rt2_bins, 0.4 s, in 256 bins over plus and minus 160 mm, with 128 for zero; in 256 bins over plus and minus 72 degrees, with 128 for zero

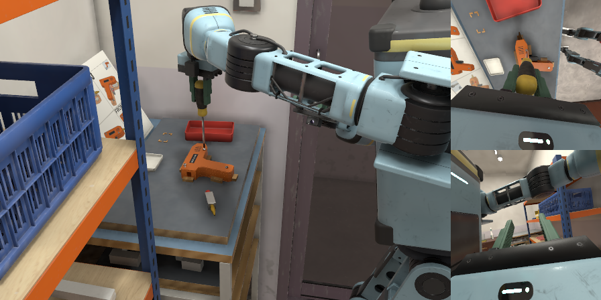R 259 10 1135, 6 87 48, 100 -9 3, 52. L 564 -31 1078, 0 0 -100, -99 14 0, 29. Base. Camera 16 989 1571, 37 -79 -49, -91 -42 0

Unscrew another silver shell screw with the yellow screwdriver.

0 128 128 128 128 128 128 135 130 125 129 127 128 44 255 128 128 128
